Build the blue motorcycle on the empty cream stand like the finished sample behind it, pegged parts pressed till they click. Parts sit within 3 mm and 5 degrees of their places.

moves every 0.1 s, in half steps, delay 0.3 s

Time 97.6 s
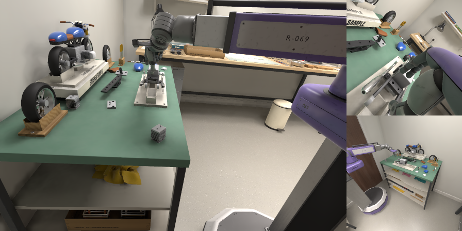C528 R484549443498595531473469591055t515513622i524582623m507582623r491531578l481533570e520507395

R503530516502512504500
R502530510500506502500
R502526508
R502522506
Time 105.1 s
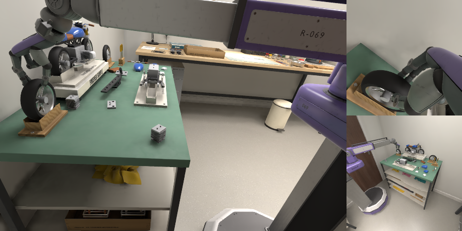C528 R409548377500600500400500494029t515525622i524569623m506569623r492529568l483530559e462498379

R548444538
R568442555498500502500
R583444567498502502500
R591450572
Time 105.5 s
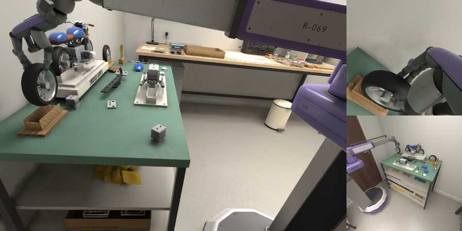C528 R412537380500600500400500494029t515525622i524569623m506569623r492528565l484531557e464489381

R593460572
R595468574
R597472576
R599476576
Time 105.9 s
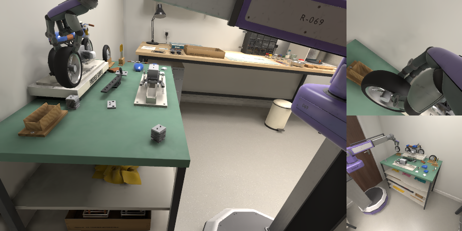C528 R429526394499600499400499495029t515525622i524569623m506569623r492528565l484531557e479480392

R599484576
R599490576
R601494578
R599500576502500498500
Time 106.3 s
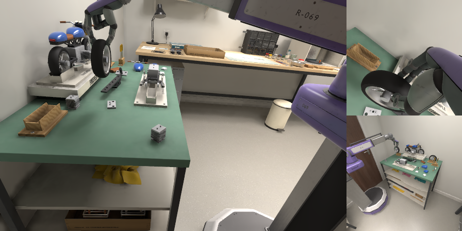C528 R449521410499600499400499495029t515525622i524569623m506569623r492528565l484531557e498476404

R597508576
R595516574502498498500
R587526567
R570532555502500498500
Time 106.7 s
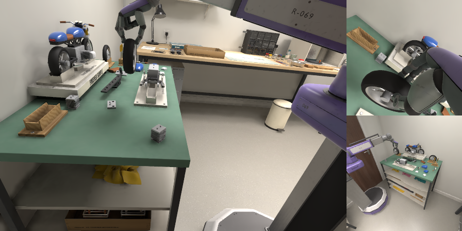C528 R469521426499600500400499495029t515525622i524569623m506569623r492528565l484531557e516475417

R548534536502500496500
R525534517
R508526506
R500512500
